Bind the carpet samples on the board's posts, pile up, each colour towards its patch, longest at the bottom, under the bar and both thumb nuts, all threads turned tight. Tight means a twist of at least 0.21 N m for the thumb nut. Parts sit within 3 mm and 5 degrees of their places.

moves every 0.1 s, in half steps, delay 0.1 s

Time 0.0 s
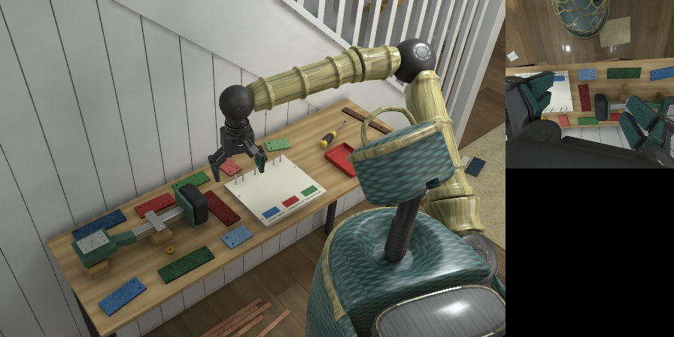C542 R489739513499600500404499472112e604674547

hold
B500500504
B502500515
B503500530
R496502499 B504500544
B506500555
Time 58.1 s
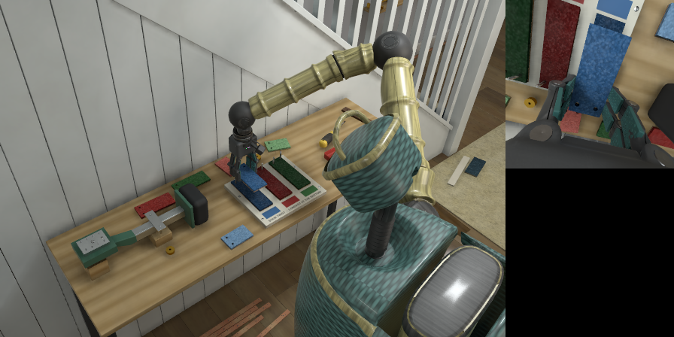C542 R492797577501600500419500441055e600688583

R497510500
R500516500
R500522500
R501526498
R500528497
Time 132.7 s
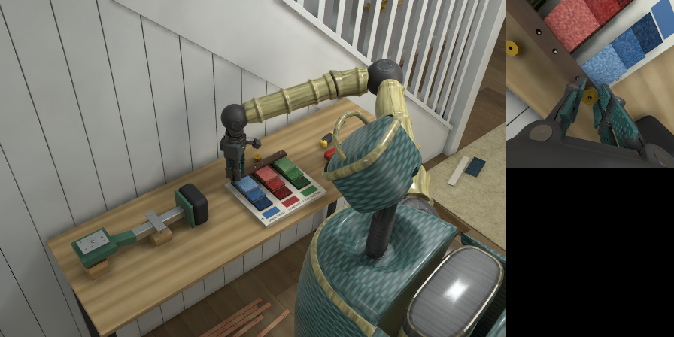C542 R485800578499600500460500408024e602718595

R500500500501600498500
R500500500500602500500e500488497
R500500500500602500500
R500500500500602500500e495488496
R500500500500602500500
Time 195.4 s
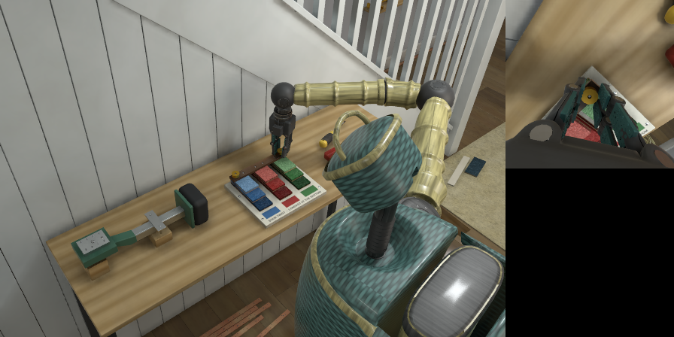C542 R526801609500600499585500447025e644733589

R498498499500602500500e500500500
R498498499500602500500
R498498499500600500500
R498498499500600500500e497498500
R497498500500602500500
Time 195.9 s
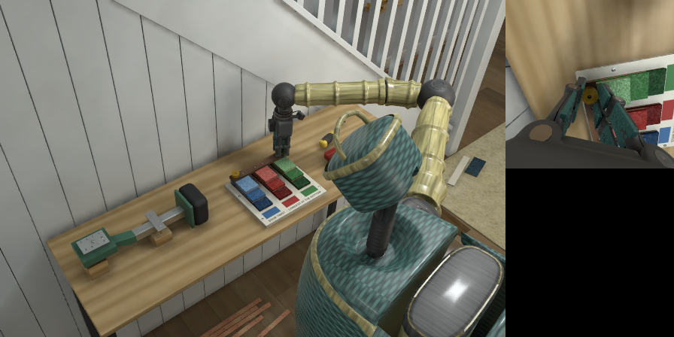C542 R526801609499600500507500400025e644732589

R497498500500602500500e497498500
R497498500500602500500
R497498500500602500500e500500500
R497498500500600500500
R497498500500600500500
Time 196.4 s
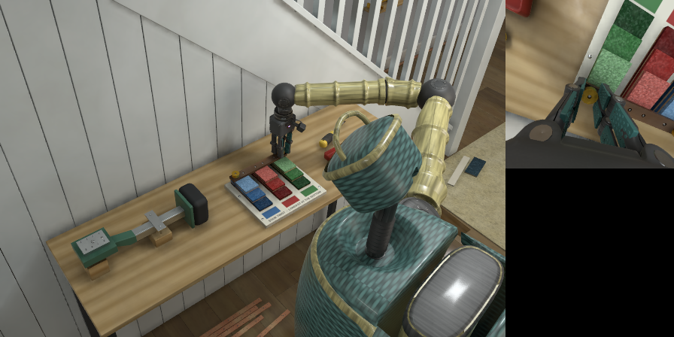C542 R526801608499600500423499437025e644732589

R497498500500602500500e500498500
R497498500500602500500
R499498502500602500500e497498500
R499498502500600500500
R499498502500600500500e497498500
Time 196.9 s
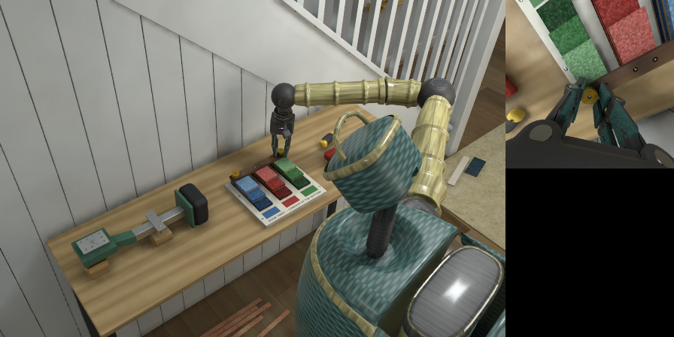C542 R526801608499600500403499526025e644731589

R499498502500602500500
R500498500500602500500e497498500
R500498500501580498500
R498498499500542500500
R498498499500514500500
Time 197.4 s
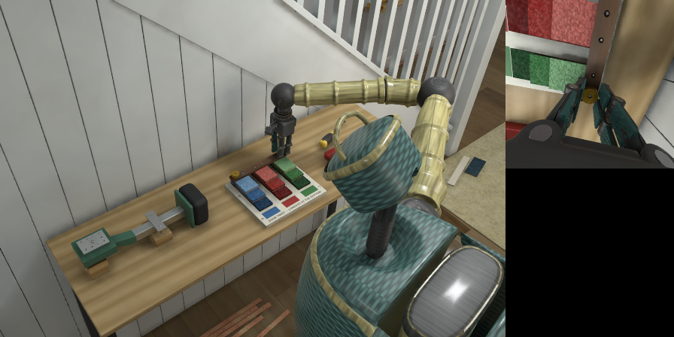C542 R526801609500600501451500587025e644730589

hold
hold
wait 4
R498498499500502500512
hold
hold
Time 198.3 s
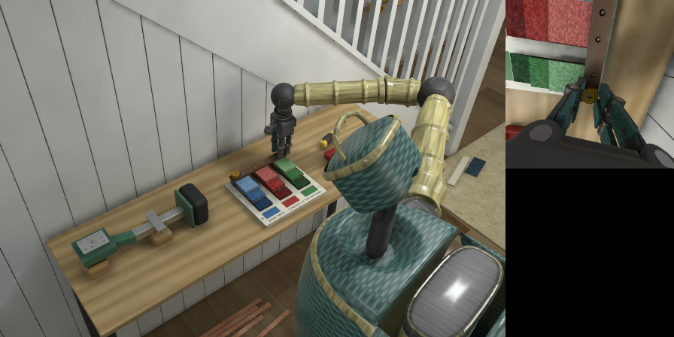C542 R526801609500600500453500588029e644730589

R498498499
R498498499500478500500
R498498499500438500500e502508501
R500500497500408500500
R501500498500400500500
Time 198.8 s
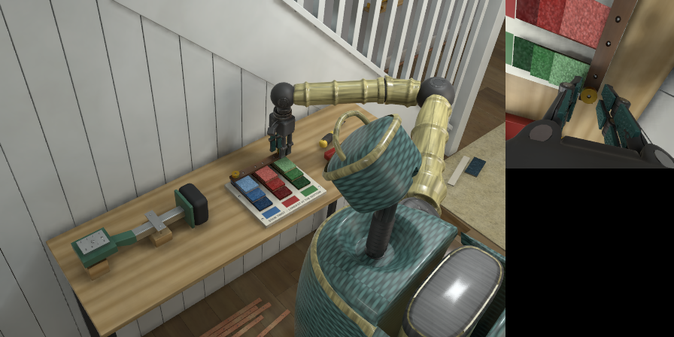C542 R526800608500600500429500571036e644730589

R500500500500398500500e500504500
R498498499500398500500
R498500499500398500500
R498498499500398500500e503502500
R500498497500398500500
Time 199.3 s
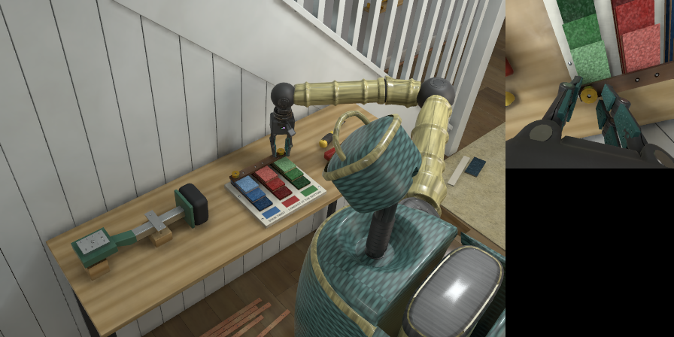C542 R526801609499600500401499483036e644730589

R501500498500400500500e499508502
R500500500500400500500
R500500500500398500500
R498498499500398500500e503504500
R498498499500414500500
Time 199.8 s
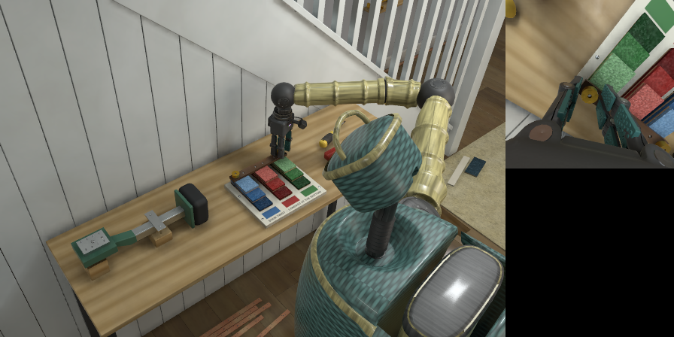C542 R526801609500600499456499410036e644731589

R501500498500452500500
hold
hold
R498498499
R498498499500500500464
hold
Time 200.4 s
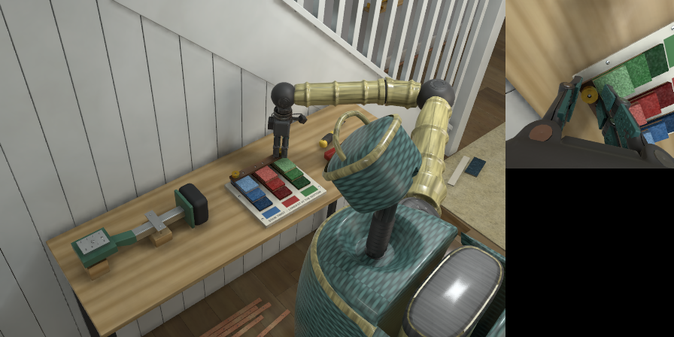C542 R526800608500600499486499401036e644732589

hold
hold
R500500497501514498500
R500500497501548498500
R500500497500564500500e500502500
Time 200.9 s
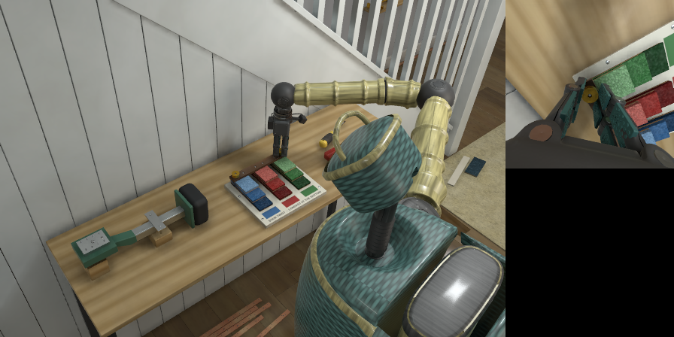C542 R526800609500600500482499402025e644732589

R498500499500544500500
hold
hold
R498500499500534500500
R498500499502566501500
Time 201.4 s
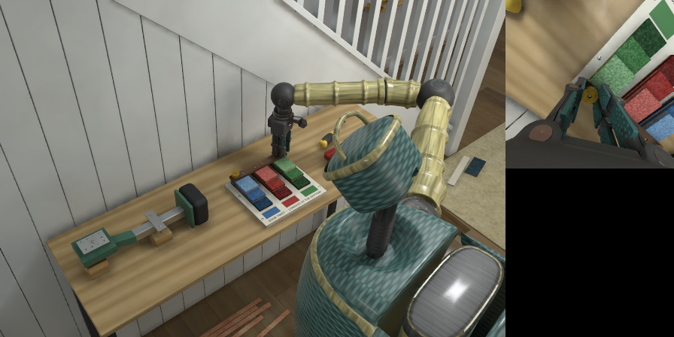C542 R526800609500600500454500411024e644732589

R498500499502580501500e503502500
R498500499500576500500
R498500499500550500500
hold
hold
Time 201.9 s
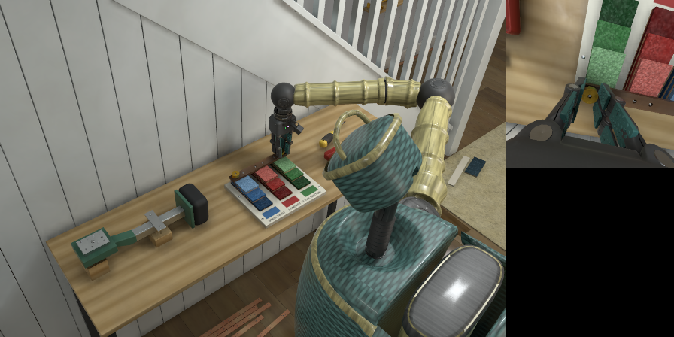C542 R526801609500600500414500448025e644731589

hold
R498500499500506500535
hold
hold
hold
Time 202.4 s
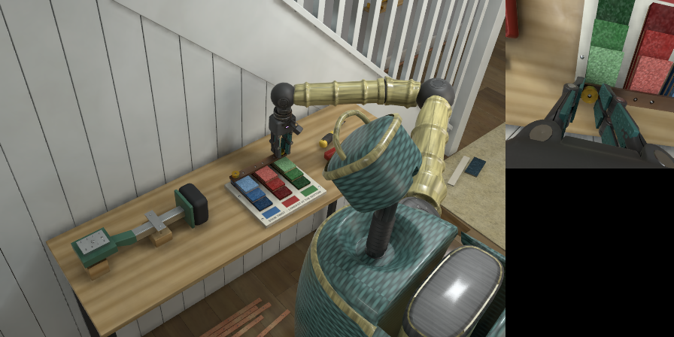C542 R526801609500600500413500451038e644731589

hold
R498498499
R498488499
R500474497
R498450487
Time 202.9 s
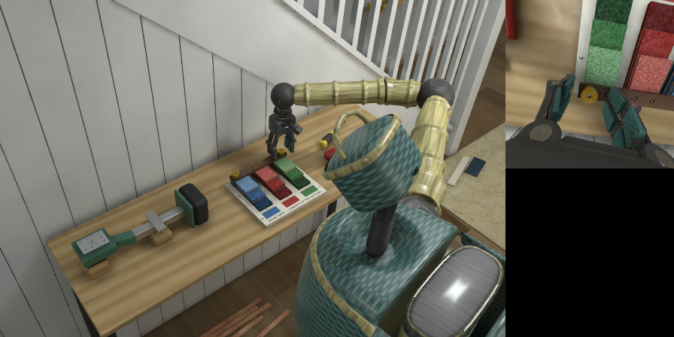C542 R526800609500600500412500452060e644731589

R493426471
R487410453e497478497
R485406440
R487418447
R492440469
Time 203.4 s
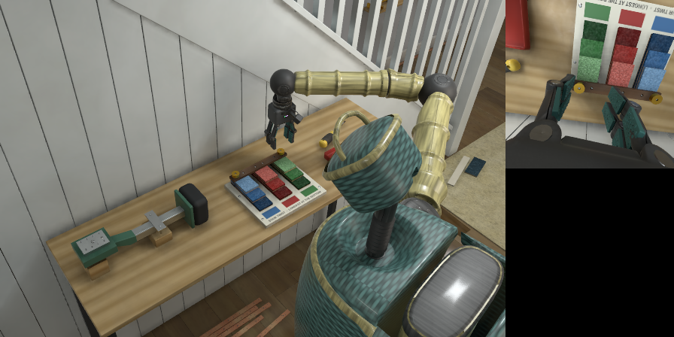C542 R524780600499600501412500452060e644725588

R498466487
R500486497
hold
R498500499
hold
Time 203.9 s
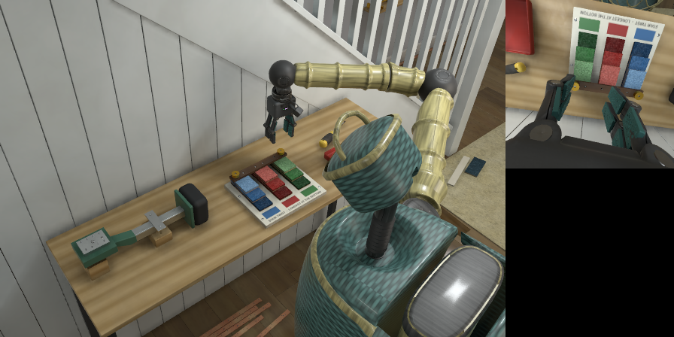C542 R523772596500600500412500452060e643722588

hold
hold
R500502500
hold
hold
hold
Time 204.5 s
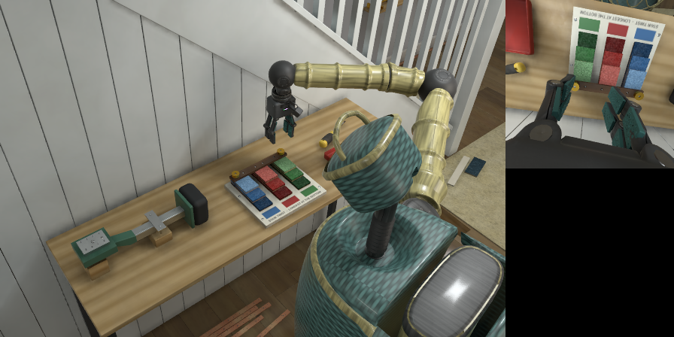C542 R523772596500600500412500452060e642722588

hold
hold
hold
hold
hold
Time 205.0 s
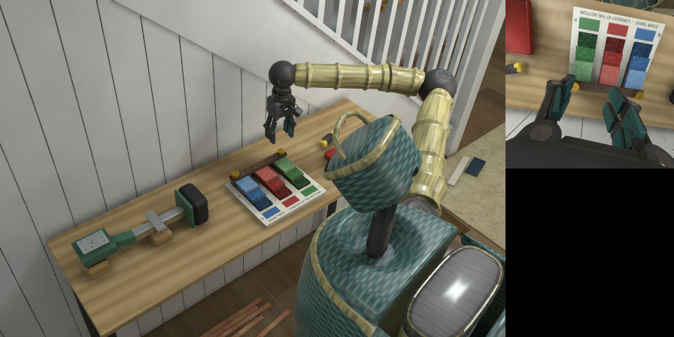C542 R523772596500600500412500452060e642722588

hold
hold
hold
hold
hold
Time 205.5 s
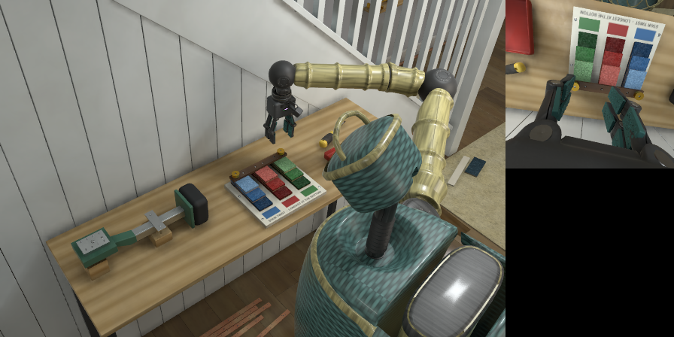C542 R523772596500600500412500452060e642722588

done
